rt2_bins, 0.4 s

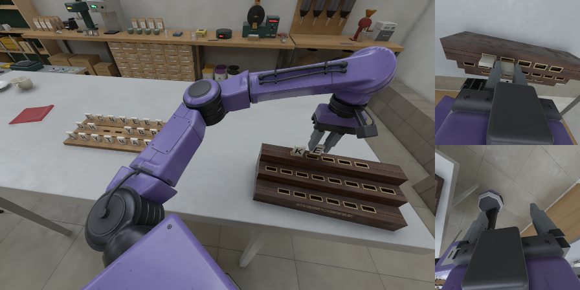R 431 -520 1386, 0 0 -100, -17 -99 0, 94. L 545 79 1216, 0 0 -100, 52 -85 0, 29. Base. Head 45 46. Camera 107 57 1556, 49 49 -72, 71 -71 0

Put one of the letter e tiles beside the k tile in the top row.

0 128 128 128 128 128 128 0 128 128 121 128 128 128 218 128 128 128 128 128
